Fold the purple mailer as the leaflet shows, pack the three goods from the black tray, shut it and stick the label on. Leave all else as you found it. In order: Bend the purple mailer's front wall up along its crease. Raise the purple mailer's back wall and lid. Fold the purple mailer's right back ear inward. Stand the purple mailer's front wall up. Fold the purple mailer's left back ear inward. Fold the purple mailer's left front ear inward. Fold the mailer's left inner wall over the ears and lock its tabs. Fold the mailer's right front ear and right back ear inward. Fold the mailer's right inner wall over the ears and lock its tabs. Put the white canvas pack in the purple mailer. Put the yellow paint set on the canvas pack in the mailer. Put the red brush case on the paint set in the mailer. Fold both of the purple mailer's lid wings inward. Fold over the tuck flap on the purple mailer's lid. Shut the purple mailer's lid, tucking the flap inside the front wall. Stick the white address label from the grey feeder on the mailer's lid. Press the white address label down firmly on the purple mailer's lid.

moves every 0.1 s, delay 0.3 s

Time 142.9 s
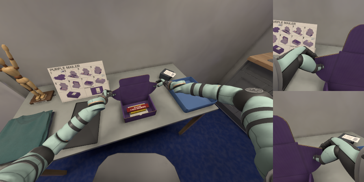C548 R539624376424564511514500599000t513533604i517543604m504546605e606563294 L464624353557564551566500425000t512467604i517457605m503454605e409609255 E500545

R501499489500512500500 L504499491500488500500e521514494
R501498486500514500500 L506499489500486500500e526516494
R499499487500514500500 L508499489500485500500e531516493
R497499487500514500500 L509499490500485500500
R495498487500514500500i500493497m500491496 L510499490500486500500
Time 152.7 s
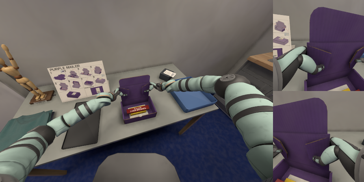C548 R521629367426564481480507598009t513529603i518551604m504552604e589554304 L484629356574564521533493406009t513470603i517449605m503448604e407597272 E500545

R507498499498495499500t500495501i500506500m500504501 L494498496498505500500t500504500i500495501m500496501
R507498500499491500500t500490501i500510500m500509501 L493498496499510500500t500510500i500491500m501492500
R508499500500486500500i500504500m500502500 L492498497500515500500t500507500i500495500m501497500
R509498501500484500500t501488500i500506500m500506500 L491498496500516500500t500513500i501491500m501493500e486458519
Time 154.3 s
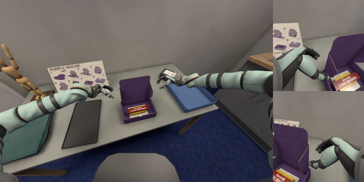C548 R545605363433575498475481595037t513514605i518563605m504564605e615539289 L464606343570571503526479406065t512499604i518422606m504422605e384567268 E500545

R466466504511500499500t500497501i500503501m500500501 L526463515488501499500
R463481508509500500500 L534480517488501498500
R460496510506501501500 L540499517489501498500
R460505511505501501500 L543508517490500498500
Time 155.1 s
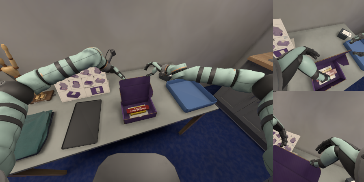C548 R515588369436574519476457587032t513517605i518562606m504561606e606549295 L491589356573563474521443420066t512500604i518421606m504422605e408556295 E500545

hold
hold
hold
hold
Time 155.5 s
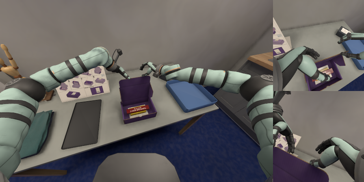C548 R514588369436574520476456587032t513517605i518562606m504561606e605551297 L492590357573563474521443421066t512500604i518421606m504422605e411556297 E500545

R501499499
hold
hold
hold
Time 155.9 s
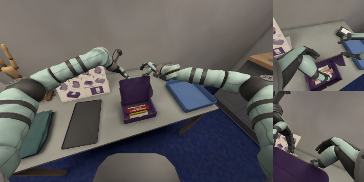C548 R514588370436574520477456587032t513517605i518562606m504561606e605551296 L492590357573563475521443421066t512500604i518421606m504422605e411556296 E500545

R500499499
R500502497t500503500i500498500m500499500
R502509491501500501500t500509499i500494499m500497499
R503514488502501501500t500505500i500495500m500496500
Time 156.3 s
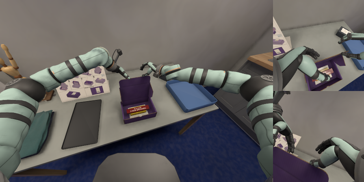C548 R514588370436574520477456587032t513517605i518562606m504561606e605551297 L492590357573563475521443421066t512500604i518421606m504422605e411556297 E500545

R503515489t500505500i500494500m500495500
R501514492m500495500
R500514497499500500500t500506499i500496499m500498499
R499513499497500500500t499500500i500499500m500499500
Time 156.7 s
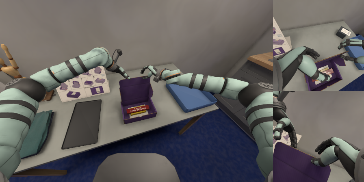C548 R515594366435573522478455586022t513523605i518556606m504558605e607559294 L492590357573563475521443421066t512500604i518421606m504422605e411556296 E500545

R499513500497500500500t499500500m500499500
R500510500498500499500t500499500
hold
hold
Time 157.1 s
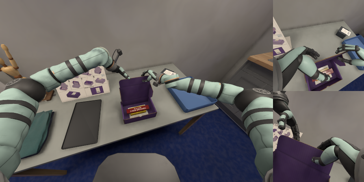C548 R515601365435574519478457588016t513525604i518554605m504555605e606563293 L492590357573563475521443421066t512500604i518421606m504422605e411556296 E500545

Rt500501500i500498500m500499500
Rt500504500i500494500m500495500
hold
Rt500504500i500494500m500495500
Rt500504500i500494500m500495500
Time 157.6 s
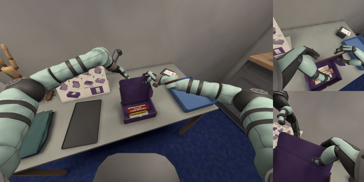C548 R515602366436574519477458588013t513526604i518552606m504553605e606563294 L492590357573563475521443421066t512500604i518421606m504422605e411556297 E500545

Rt500504500i500494499m500495500
Rt500499500i500499499m500495500
Rt500503499i500496499m500499500
Rt501515495i499490497m500497498
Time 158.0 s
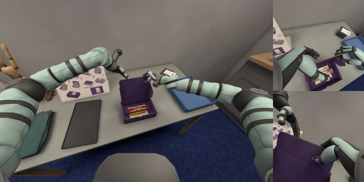C548 R515602366436574519477458588003t513529605i518545606m504545605e606563294 L492590357573563475521443421066t512500604i518421606m504422605e411556297 E500545

Rt503525489i498483493m500495496
Rt503529485i498481490m500493495
Rt503528486m500495497
Ri498481490m501495498
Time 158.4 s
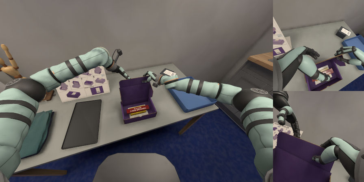C548 R515602365436574519477458588000t513531604i518543606m504542604e606563294 L492590357573563475521443421066t512500604i518421606m504422605e411556297 E500545

hold
hold
R500500499
R500502499501500501500
R500503495506500502500
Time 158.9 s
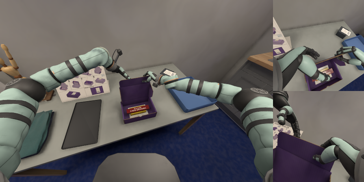C548 R515602366436575519477459588000t513532604i517543605m504542604e606563294 L492590357573563475521443421066t512500604i518421606m504422605e411556296 E500545

R500504491514500503500
R501505489518500505500
R502505489519500505500m500494496
R501506490519500505500
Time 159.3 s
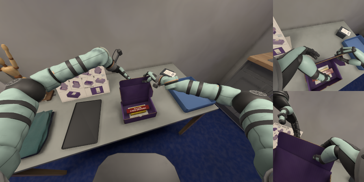C548 R515602365434572523478452585000t513533604i517543605m504542604e607572290 L492590357573563475521443421066t512500604i518421606m504422605e411556297 E500545

R501507491519501505500
R501507492519501505500
R500508493519501505500
R500508494519501505500
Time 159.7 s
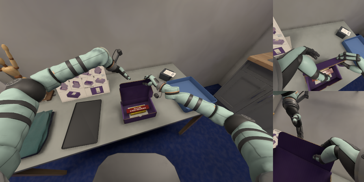C548 R516603361429558541482430569000t514533604i517543605m505542603e604596276 L492590357573563475521443421066t512500604i518421606m504422605e411556297 E500545

R501509494519501505500e452536470
R501510494519501504500e452527475
R501510493519501504500t502524488i498479490m499492496
R501511493519500505500
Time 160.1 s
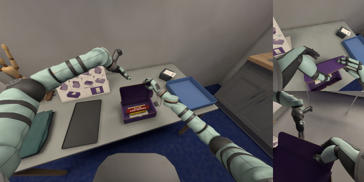C548 R517604358426539555488412546000t514534603i517544606m505543603e588614262 L492590357573563475521443421066t512500604i518421606m504422605e411556297 E500545

R501512495518500505500
R500514497516501504500
R499516499515501503500
R498516503513500503500
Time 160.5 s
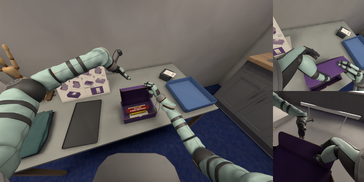C548 R518608356424516562495402520000t514534603i518544606m504544604e574619258 L492590357573563475521443420066t512500604i518421606m504422605e411556297 E500545

R498514506509500502500
R498510505505500501500i497481490m500489494
hold
hold
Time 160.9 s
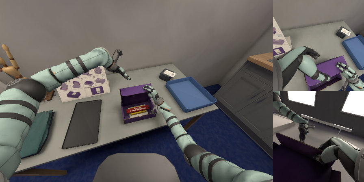C548 R518613356423498564501400498000t512534604i518543606m504545605e568616265 L492590357573563475522443420066t512500604i518421606m504422605e411556298 E500545

hold
L503515500501500500500t500498500i500501500m500502500
Rt507524488m501487493 L506532500i499500500m500501500
L507537500501500500500t501491501i500505501m500503500
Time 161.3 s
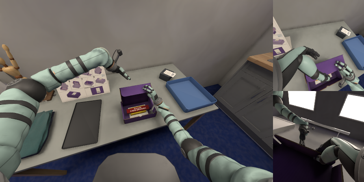C548 R517613357423494564503400494000t510534604i518542605m503546605e567615267 L492590357573563475521443420066t512500604i518421606m504422605e411556297 E500545

L507536499502500500500t500498500i500501500
Rm497486492 L505531498t500495500i500502500
Rt504519491i498486493m496489494 L503524498t500486499i500508500m500505500
Rt502507498i499495498m499496498 L502517498t500501500i500501500m500501500
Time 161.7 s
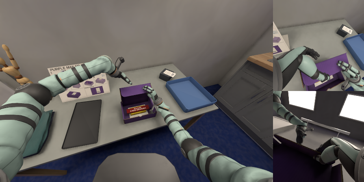C548 R517614357423494564503400494000t512533604i518543606m508545604e567615267 L494604357573564475521444420059t513495605i518424606m504424605e413565297 E500545

Rt501499500i500501500m504499500 L501512498t500505500
Rt502499500i501501500m506500499 L501510497i500497499
Rt501497500i500501499m503500499 L501509497
Rt500497500i500500499m501500499 L500505498
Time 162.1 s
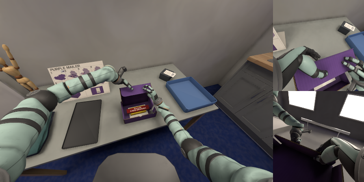C548 R517614357423494564502400494000t511533604i518544606m504547605e567615267 L496614357573564476521445419050t513490605i518427606m504427605e415570296 E500545

Rt500494500i500506499m500504499
Rt500493501i500509499m499507500
R500500497t501497501i499506499m497504500
R502502490t501495501i499508499m496506500
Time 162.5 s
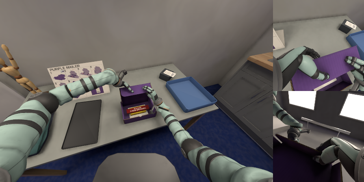C548 R517614357423495564502400495008t512530604i519549606m508551605e567615266 L496617356573564476521445419058t513497605i518425605m504426605e415572295 E500545

R505504483i499503500m497502500 Lt499497500
R506505479i500501500m498500500
R505505478 L500499498501500501500t498496500
R505505479 Lt498495500
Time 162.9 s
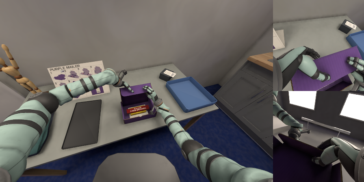C548 R518616354424496564502400495020t513525605i518557605m505558605e569617262 L496617356573564476521445419061t514499604i518425605m504426605e415572295 E500545

R505505481
R503503488 L500500500500500500500t498495500
hold
Lt497494500
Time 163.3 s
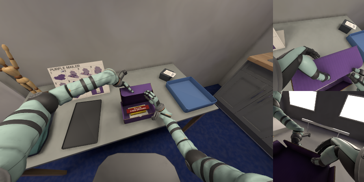C548 R520619345424496564502400495022t513523605i518557605m504557605e571621253 L496617356573564476522446419060t514498604i518425605m504426605e415572295 E500545

hold
Rt500499500m500501500 Lt498495500i500501500m500501500
R512496495495502498500t500497500i500501501m500502500 L501501493505500502500
R528492490488504496500e529504470 L503503485512500503500t498495500
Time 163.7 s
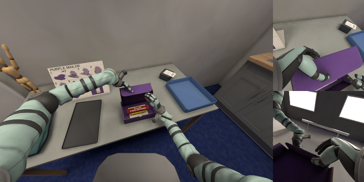C548 R521619344423496564502400495022t513523605i518557605m504557605e571621252 L496617356573564476521445419059t513497604i518425605m504426605e415572295 E500545

R536490486484504495500i500501500 L505504480516500504500t498494500
R538490485483504496500 L506505478517500504500
R538490488484505496500 L505507480517500504500
R537491491484505495500 L504509481517500504500t497496500
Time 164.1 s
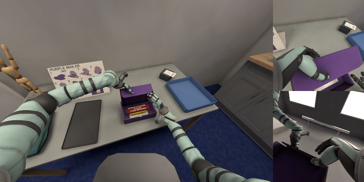C548 R531618340427511567496401511026t513520605i518558606m504559605e582622241 L497619351570570486524459412057t514496604i518426605m504426605e411574292 E500545

R535495498486507494500 L504511482517500505500m499500500
R534500507488510493500 L504511483517500505500
R534503516490512492500 L504512483517500504500
R533506522491513491500 L504514485516500503500t496496500m500501500e502525483
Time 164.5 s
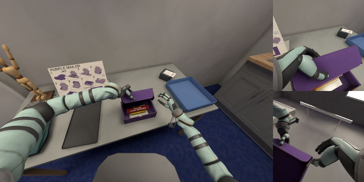C548 R546615337433531567490406533026t513520605i518558605m504559605e599617232 L498622345566575503525481405056t514495604i518426605m504426605e409582287 E500545

R532507524491513490500 L503516487515500503500t496496501e503523483
R531507524491513490500 L502517487516500504500e505524481
R522504517494509493500 L502516488517500504500e506524480
L502516489517500504500t497499500e507522480
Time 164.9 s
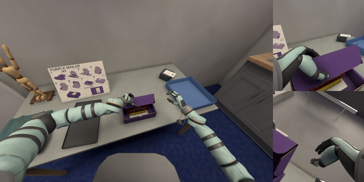C548 R562618346451549572486414549026t513520605i518558605m504559605e609611235 L500627339561576521526506404056t513494604i518426605m503426605e410593280 E500545

R501499500 L502517489517500504500t500496500i500504500m500502500e507520482
L502518489516500504500t501490499i500508500m500504500
L501513493510500503500t502483499i500512500m500506500
L500505497504500501500t501484499
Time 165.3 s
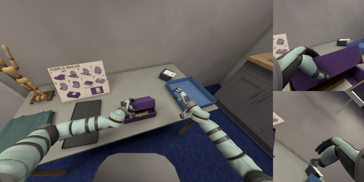C548 R570620351462558572485419557026t513520605i518558605m504559605e612609238 L501635334556572542524534409056t512495605i518427605m503426605e412602271 E500545

Lt500489499i500507499m500508499
Lt500497500i500503500m500505500
Lt500500499i500501500
Lt500501500i500499500m499503500
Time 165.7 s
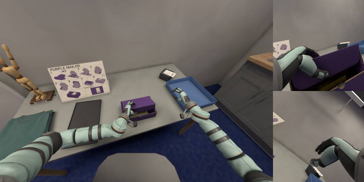C548 R570620351462558572485419557026t513520605i518558605m504559605e612608238 L502638332554569549523544413046t513488605i518433605m504426605e414605268 E500545

R499498498 Lt500501500i500499500
R498498498 Lt499500500i500499500
Lm500503500
R499498499 Lt499499500i500499500
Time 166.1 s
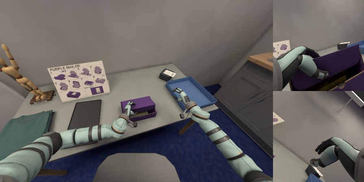C548 R570620351462558572485419557026t513520605i518558605m504559605e612608238 L502638332554569549523544413050t513492605i518432605m504426605e414605268 E500545

hold
Lm500502500
Lt499496500
L500503497t499490500i500504500m500504500
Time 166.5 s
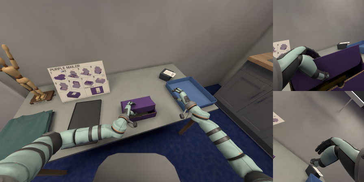C548 R569620351462558572485419557026t513520605i518558605m504559605e612608238 L502638332554569548523543413054t513495605i518431605m504427605e414605268 E500545

L501507494499500500500t500488500i500506500m500505500
L502508492497499500500t500496500i500502500m500503500
L503507490494499501500t500503500i500498500m500501500
L504504488493497504500t500505500i500496500m500501500
L504501487493496508500t501504500i500496500m500501500
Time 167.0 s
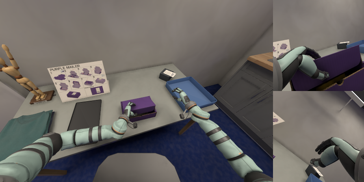C548 R569620351462558572485419557026t513520605i518558605m504559605e612608238 L502640331553570548523543412050t513492605i518433605m504425606e415607267 E500545

L505500486491497508500i500497500e510504500
L504500487489498505500t500501500e508503501
L503501489487499500500m499504500e505502500
L501502490485499497500e501501500
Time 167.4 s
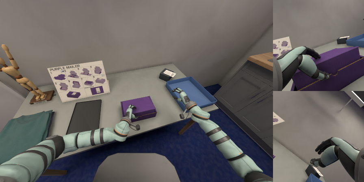C548 R569620351462558572485419557026t513520605i518558605m504559605e612608237 L504643325545578542524535409059t513496605i518429605m504421606e418609265 E500545

L501503492487500497500m499505500
L501506493490500498500
L501507494494500499500m499504499
L500506496m499504499
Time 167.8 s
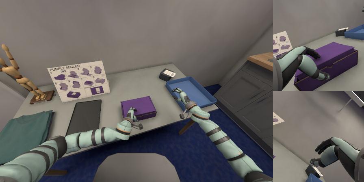C548 R569620351462558572485419557026t513520605i518558605m504559605e612608238 L505644320546586525525514404060t513497605i518428605m504422606e419610265 E500545

L499496499
L498484502
L498476506500500499500i500496500m500499501e498494508
L497473510499500499500e498491512
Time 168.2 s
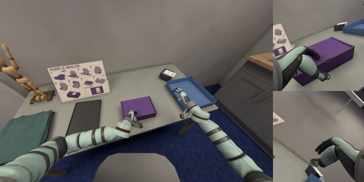C548 R569620351462558572485419557026t513520605i518558605m504559605e612608238 L506646318546586520525509404058t513497605i518428605m503425605e420610265 E500545

L496469512498500500500e499490514
L496468513498500499500e500490514
L498478509499500499500e500493510
hold
